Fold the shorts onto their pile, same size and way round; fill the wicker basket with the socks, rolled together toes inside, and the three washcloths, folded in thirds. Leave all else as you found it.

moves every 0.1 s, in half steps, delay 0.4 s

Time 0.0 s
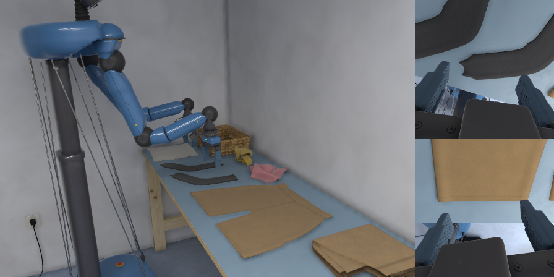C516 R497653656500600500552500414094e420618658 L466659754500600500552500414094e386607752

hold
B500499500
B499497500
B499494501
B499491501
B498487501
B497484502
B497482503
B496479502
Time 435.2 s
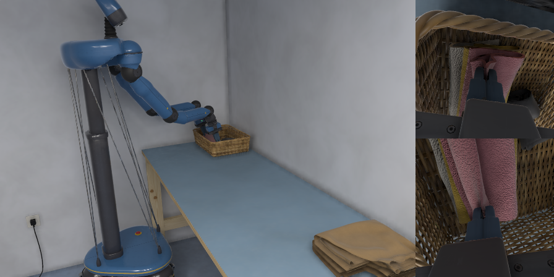C516 R508686845525596510589473536004e436621784 L485686902525596510590473536005e398625863

hold
L500498500
R503488499501500498500 L502486501501500498500
R506476501501500494500 L503474502503500495500
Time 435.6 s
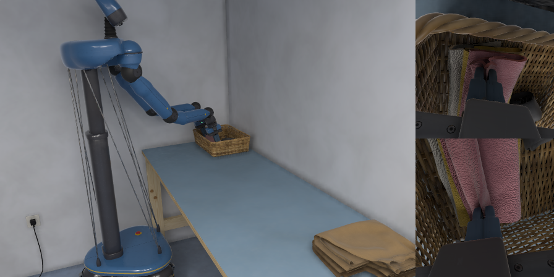C516 R508688845525596510589473536004e436620784 L485688902526596510589472536005e397625863

R508470502501500494500 L505470503503500495500
R507470504501500494500 L510472503503500495500
R513478505504500493500 L515480506502500492500
R519488507504500493500 L519488507502500492500
R524494510502500492500 L524492510504500493500
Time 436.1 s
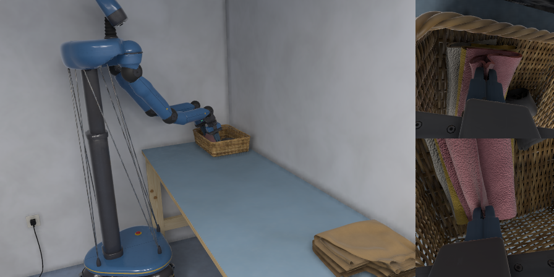C516 R509685846528595511589470535004e435621784 L486685902528595511589470535005e397626863

R526494511502500492500 L526494511504500493500
R524494510504500493500 L523496509501500494500
R518496506503500495500 L518496506501500494500
R510496503 L510496503
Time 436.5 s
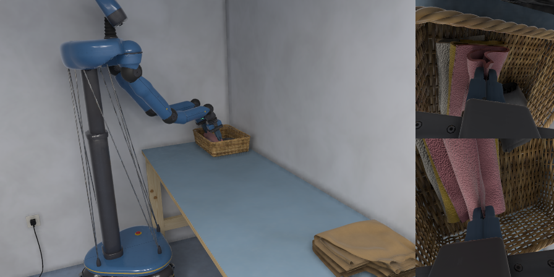C516 R512681847532594513587465535004e435621784 L489681903532594513587465535005e397626863

R502498501
hold
hold
R500496500 L500498500
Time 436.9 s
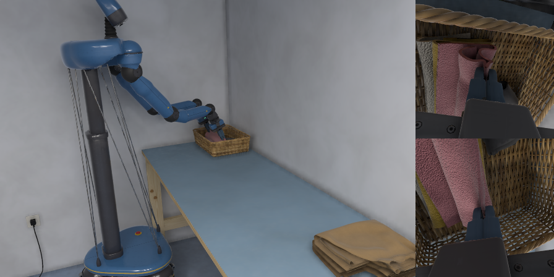C516 R517680849536592514586461534004e438619785 L494680905536592514586461534005e400624864

R503486502501500498500 L503486502501500498500
R507476504500500496500 L507474504502500497500
R510466503501500494500 L510466503503500495500
R511462504503500495500 L511464504501500494500
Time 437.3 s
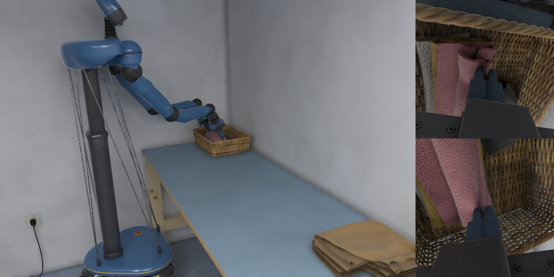C516 R517680849536592514586461534004e438619785 L494680905536592514586461534005e400624864

R514468504503500495500 L513468505501500494500
R516476505501500494500 L515476506503500495500
R519488507502500492500 L519486507504500493500
R524494510502500492500 L525494508502500492500
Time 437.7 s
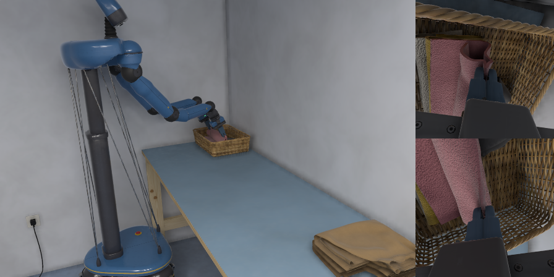C516 R518674849539591515584459534004e438619785 L496675906539591516585458533005e400624864

R530498513502500492500 L531496511502500492500
R531496514504500493500 L531496514
R526498511 L526498511503500495500
R518498506502500497500 L517498507
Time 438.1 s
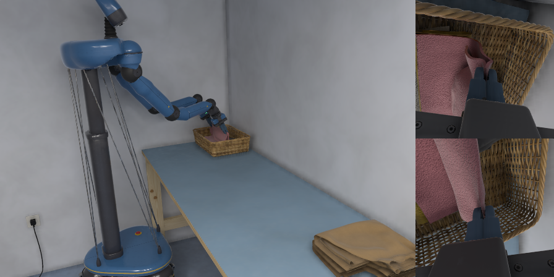C516 R522670851542589517583454533004e439618786 L499670907542589517583454533005e401622865

R501500498500500500500 L500500500500500500500
R487502495498500503500 L487502495498500503500
R477506491497500505500 L476506490497500505500
R472508488498500508500 L471508490496500507500
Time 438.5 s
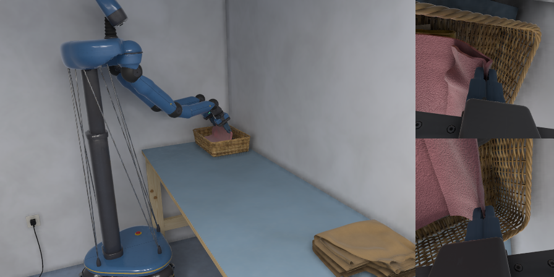C516 R528670853545587518581451533004e443613788 L506670910546587518581451532005e405619866

R472512488498500508500 L472512488498500508500
R474514489497500505500 L474514489499500506500
R476516490497500505500 L477516491499500506500
R477516491497500505500 L477516491496500507500
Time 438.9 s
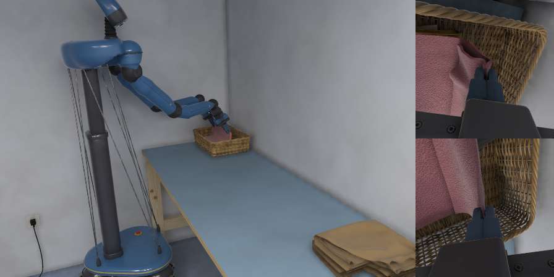C516 R525671852543589517582454533004e442614788 L503671908543589517583454533005e405619866

R479518492498500508500 L477518491496500507500
R479520492498500508500 L479520492499500506500
R482518492497500505500 L483518493499500506500
R485514494498500503500 L485514494
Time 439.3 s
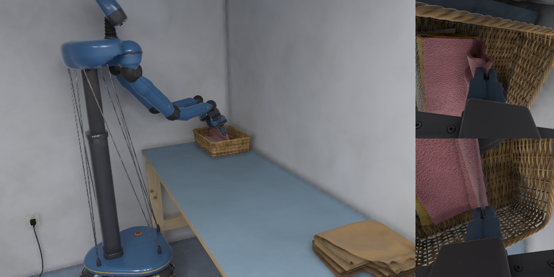C516 R520674850538591515585459534004e440617786 L497674906538591515585459533005e402622865

R492508498 L490508497498500503500
hold
R500500500499500502500
hold
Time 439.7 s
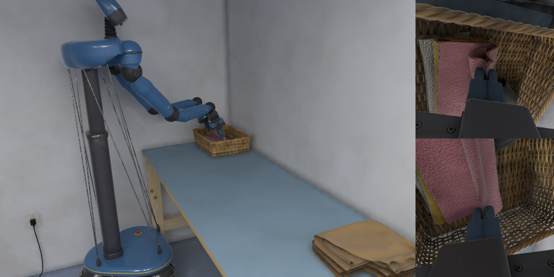C516 R516678848534593513586463535004e438619785 L493678905534593514586463534005e400623864

hold
R498498499
L498500499
R490504497499502502500 L493504496499500502500
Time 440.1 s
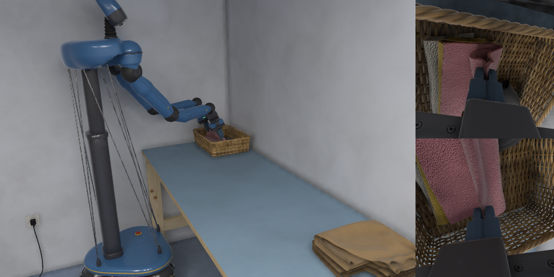C516 R515679848533593513587464535004e438619785 L492679905533593513587464534005e400624864

R483510493500502504500 L487510495498502503500
R477514491499502506500 L483514493499502506500
R476516490496502507500 L481514493498502508500
R476516490496502507500 L483514493498504508500
R482510492499504506500 L485512494497504505500
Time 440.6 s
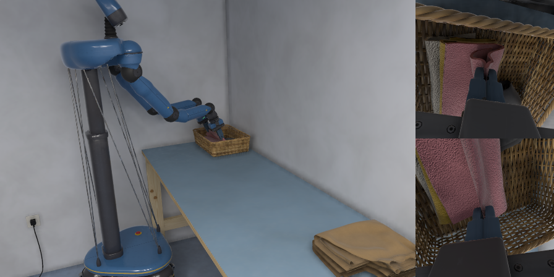C516 R514680848533594512587465534004e438619785 L491680904533594513587465534005e399624864

R490504497500502504500 L490506497498502503500
R497502498 L496502500
L500500500
hold
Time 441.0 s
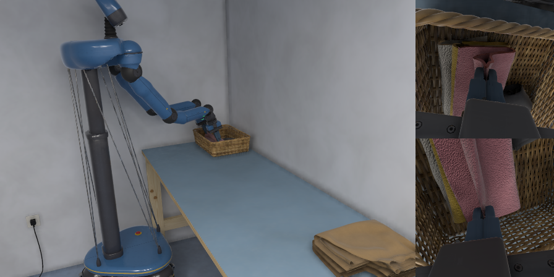C516 R509683846529595510589470534004e435621784 L488683903529595511589469533005e398625864

hold
R503504502501500498500 L500504500500498500500
R505508503 L502508501501498498500
R508510502500498496500 L502512501502498497500
R508512502 L500514500502498497500
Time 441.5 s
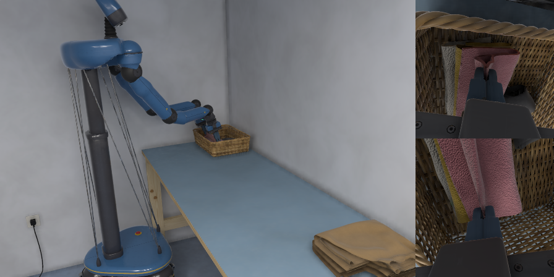C516 R508684845528596510590471533004e435621784 L487684903528596510590470532005e398625864

R500514500500498500500 L498514499500498500500
R497514498500498504500 L495512497498498503500
R495512497499498506500 L492510498496498507500
R494508499499498506500 L490510497498498508500
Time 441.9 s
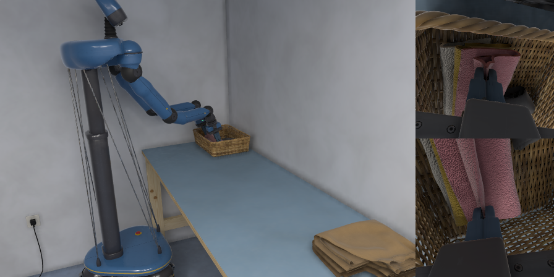C516 R509685846529595511589469534004e435621784 L488685903529595511589469533005e398625863

R495506497
R498504499499500502500 L497504498
R498502499
hold
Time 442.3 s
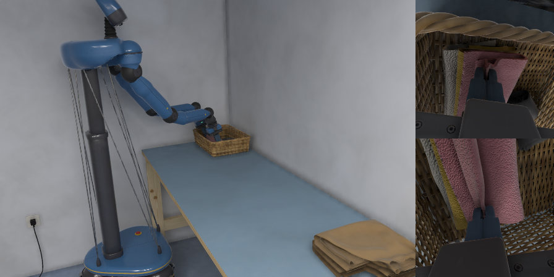C516 R509688846527596511589471535004e436620784 L487688902528596511589470535005e398625863

hold
hold
R495500497497500505500 L495500497497500505500
R489500496496500507500 L490500497495500509500
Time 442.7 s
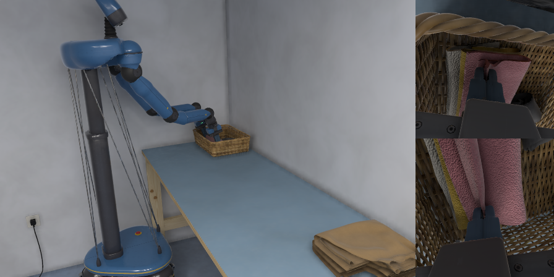C516 R509689846526596510589472536004e437620785 L486689902526596511589472535005e398625863

R489500496498500508500 L489500496498500508500
R489500496498500508510 L489500496499502506510
R492500498497502505508 L493500496498502503507
R496500500
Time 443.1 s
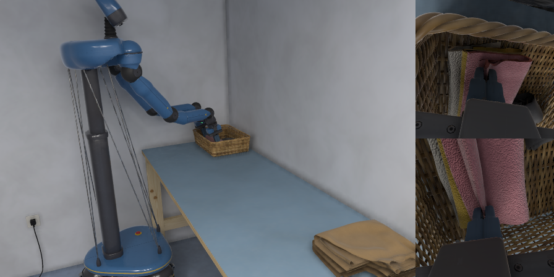C516 R508689845524597509590474536004e437620785 L485689902524597510590474536005e398625863

R498500499500500500500
hold
hold
R500498500500500500508 L500498500500500500508
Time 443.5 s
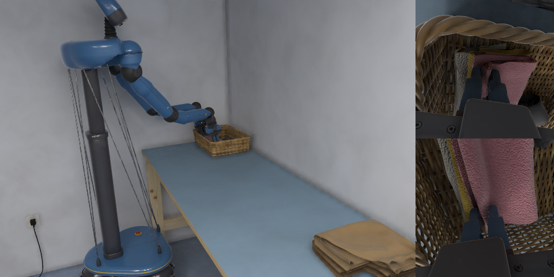C516 R506689844520598507591479536013e437619785 L483689901521597508591478535015e398625864

L497498501
R498498499500500500512 L497498501500500500512
L497500498
R497498498 L497498498
R497492498 L497494498
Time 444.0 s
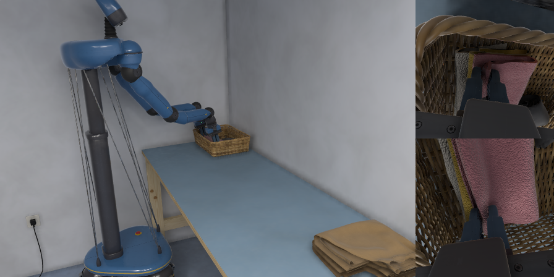C516 R506689844520598508591478536013e437620785 L483689901520598508591478535012e399625864

R496488500 L498488499
R496482500 L497480498
R497474498500500500503 L495474497500500500503
R497462498501500498500 L495462497501500498500
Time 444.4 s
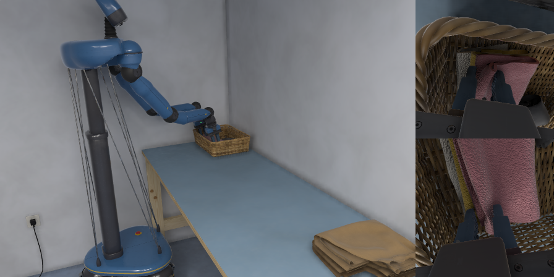C516 R505688844520598508591478536024e437620785 L483689901520598508591478535024e398625863

R495450497502500497500 L495450497502500497500
R492440498501500494500 L494438499503500495500
R492434498502500492500 L492434498502500492504
R494438499502500492500 L494440499502500492500
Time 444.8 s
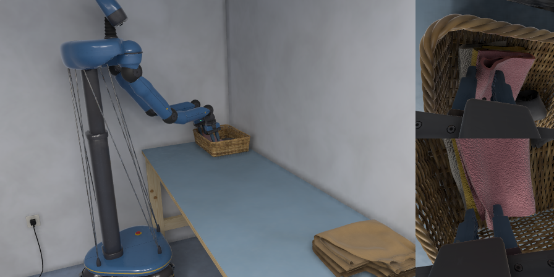C516 R504684844520598508591478536024e436621784 L482684900521598508591478535024e397626863

R495452497501500494500 L497452498503500495500
R498474499502500497500 L498474499
hold
L500500500
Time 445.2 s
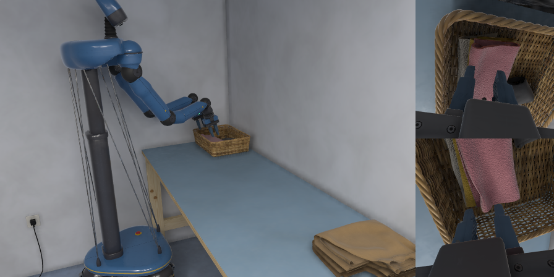C516 R503670844525596510589473535027e433624782 L480671900526596510590473535028e394628862

hold
hold
hold
hold
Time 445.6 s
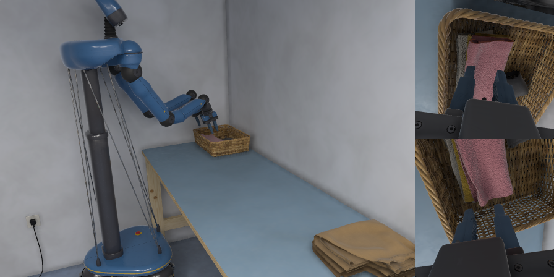C516 R503666843527596511589471535027e431625781 L480666900527596511589471534028e393628861

hold
hold
hold
hold
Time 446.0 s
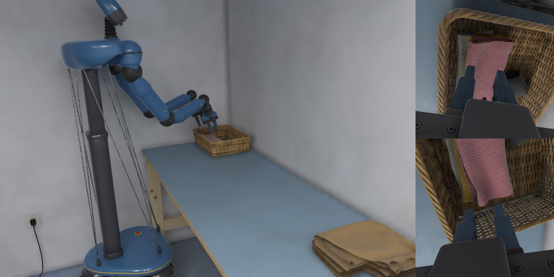C516 R503666843527596511589471535027e431625781 L480666900527596511589471534028e393628861

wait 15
R512512503500500500495 L495488497499500497500
R526526504499500502487 L490476494500498496500
R534534506 L486470492501498494500
R536538505500500500483 L485468491501500494500
R534540506500500500500 L483468490503500495500
R526538506499500502500 L480468491503500495500
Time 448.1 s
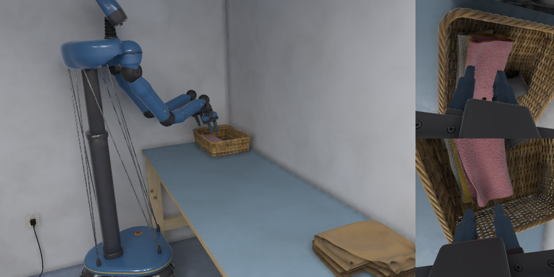C516 R504667844527596511589471535027e432624781 L480665900528595511589470535028e393629861

R519536504 L478470490501500494500
R512536503501500503492 L476472490501500494500
R510536503 L473474491503500495500
R508532502499500502500 L469476489503500495500
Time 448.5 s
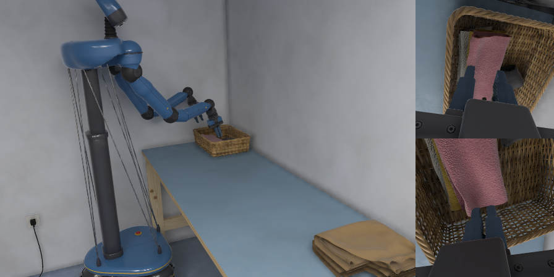C516 R511675845526596510589472535008e438620784 L476658898532594512587466535028e389631860

R503526502498500503500 L470478487502500492500
R500518500498500503500 L470482487502500492500
R492512498500500504500 L469484486503500495500
R484508495500500504500 L468486488502500497500
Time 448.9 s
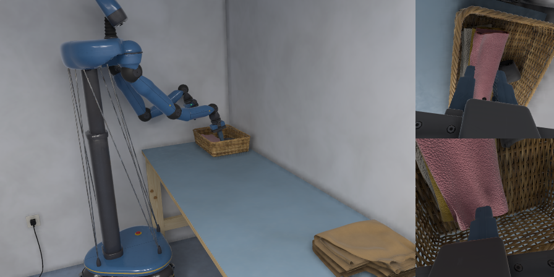C516 R515684846524597510590474535000e442615787 L471652896536592514586461534028e385633858

R477504491497500505500 L468488488500500496500
R472502488497500505500 L469490486500500496500
R472502488498500503500 L469492486502500497500
R476502490498500503500 L469494489502500497500
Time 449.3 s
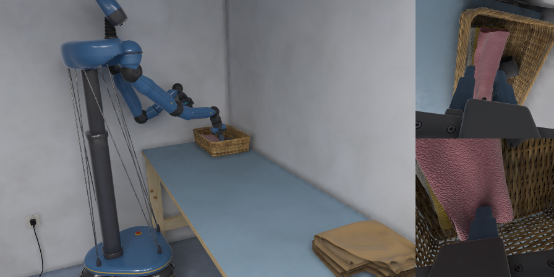C516 R515688846522597508591477536000e444612789 L464648893541590516583456533028e378636855

R477500491500500504500 L471496490502500497500
R477500491500500504500 L472496488502500497500
R480500491498500503500 L472498488
R483498493 L474498489501500498500
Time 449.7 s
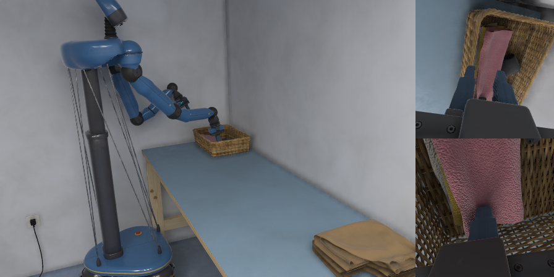C516 R509689844518598507591480536000e441616786 L457645890544588517582453533028e372638852

R489492496 L476496490500500496500
R490484497501500498500 L476496490
R492472498502500497500 L477498491501500498500
R494464499503500495500 L479498492501500498500
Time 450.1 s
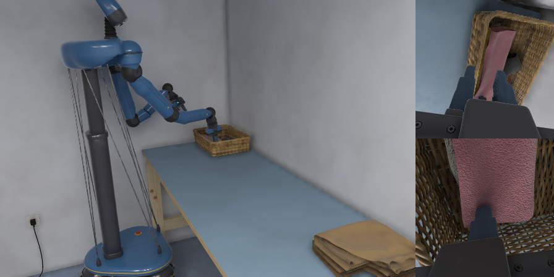C516 R505689842516599506592483536000e438619784 L451645888546587518581451532028e365640849

R492456498502500492500 L482496492
R493448496502500492500 L483498493
R493442496503500490500 L483498493501500498500
R492440498503500490500 L483498493
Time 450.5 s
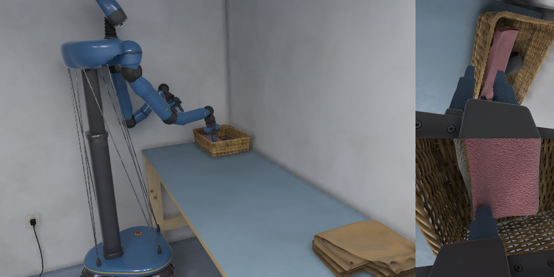C516 R502686841517598507592482536000e435622782 L446644886548586518580449532028e360641846

R492448498502500492500 L487498495
R495458497503500495500 L490498497
R497476498
R500492500
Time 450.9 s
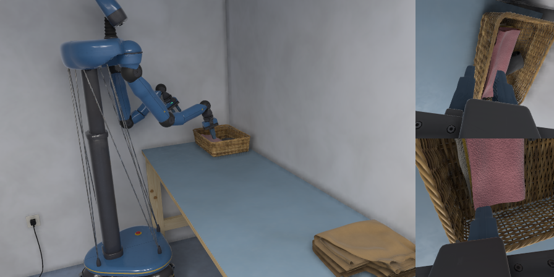C516 R501675841523597509590475535000e431626779 L442644884549585519579448532028e356641845

hold
hold
R489482487501500494511 L498498499500500500506
R477464472504500489527 L497498498500500500514
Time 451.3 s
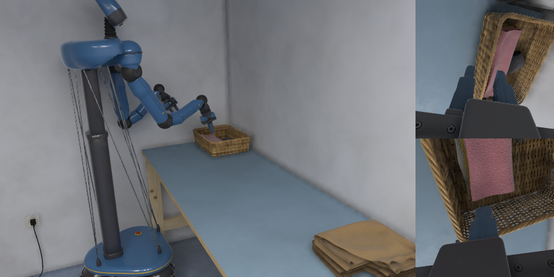C516 R499666840527596511589471535000e429627778 L440643883549585519579447531028e354641844

R470454461505500487500 L495498497
R466448455504502486534 L496498495502500501521
R464452451504502486500 L496498495
R462460450504500489515 L497498498500500500507
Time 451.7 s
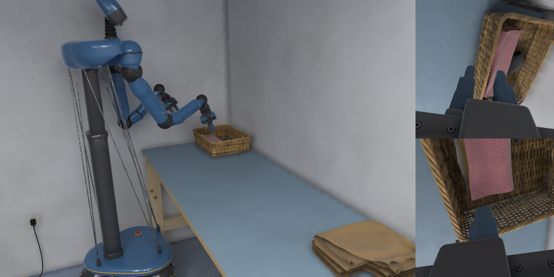C516 R499664839529595511589469535000e428628777 L440643883549585519579447532028e354641844

R464470444503500490500 L497500498
R465478437502500492510 L495500497500500500508
R463482429501500494500 L493500496
R461482421501500494509 L494498494500500500507
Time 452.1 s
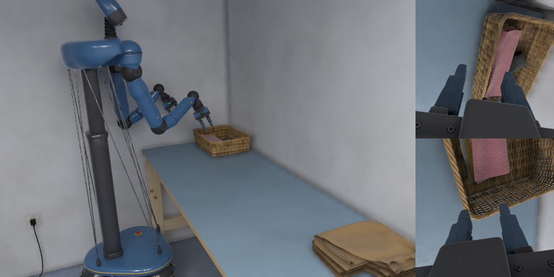C516 R492653830539591515585459533040e419634769 L439643882549585520579448531050e353641843

R462484419 L492498493
R463486420502500497507 L491500495500500500505
R465490426502500497500 L493500496
R468490432500500496504 L495500497500500500503
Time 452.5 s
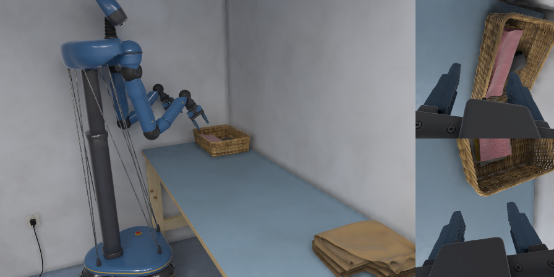C516 R484648816544588517582452532060e409639759 L438643882549585519579448531065e352641843

R477492445 L495500497
R482494459501502498500 L497500498
R490496478501502498500 L498500499
hold
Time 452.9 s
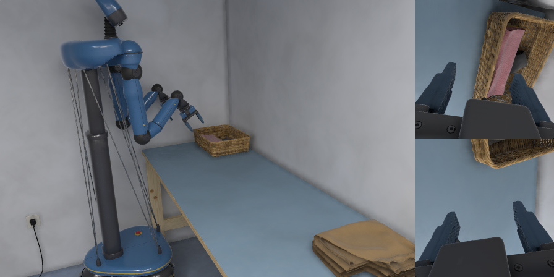C516 R475645799547586519580449531076e398641747 L437643881549585519579447531077e350641842

hold
hold
hold
hold
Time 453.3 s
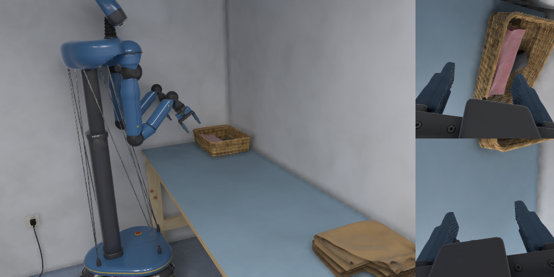C516 R471643790549585519579447530080e391641741 L436643880549585519579447531080e349641842

hold
hold
R500500500
hold
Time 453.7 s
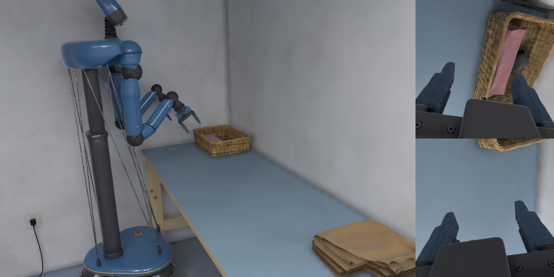C516 R471643790549585519579447531080e391641741 L436643880549585519579448531080e349641842

hold
hold
hold
hold
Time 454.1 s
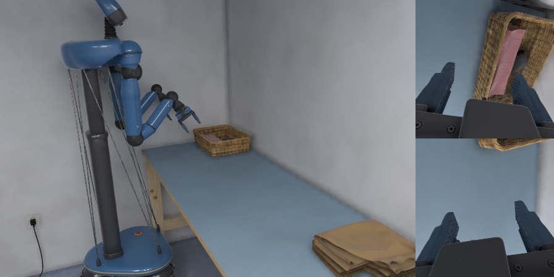C516 R471643790549585519579447531080e391641741 L436643880549585519579448531080e349641842

hold
hold
hold
hold
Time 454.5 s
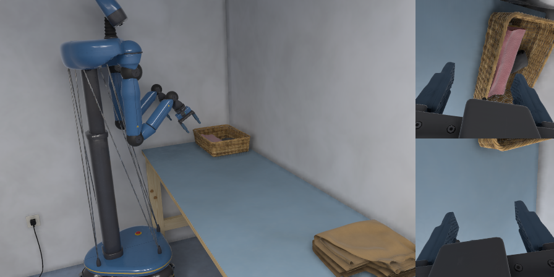C516 R471643790549585519579447531080e391641741 L436643880549585519579448531080e349641842

done
